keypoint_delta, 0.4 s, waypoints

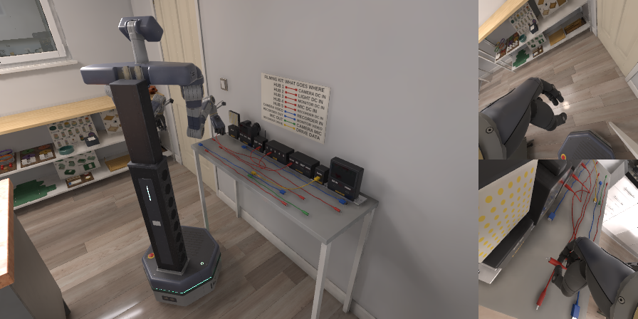R -168 766 1711, -8 97 23, 57 23 -79, 0, tips 18 39 105, 18 58 107, 7 45 63, -10 42 56, -22 42 51. L -569 726 1759, 21 97 -8, 74 -21 -64, 23, tips 15 -28 124, 23 -66 125, 6 -66 125, -10 -40 66, -21 -39 60. Base. Camera 835, -2 49 87, 100 5 0

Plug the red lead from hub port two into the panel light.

R516518514504500503501501502t505527479i507472478m500499500r500500500l501499501 L500500500t500500500m500500500r500500500l500500500 B500500500
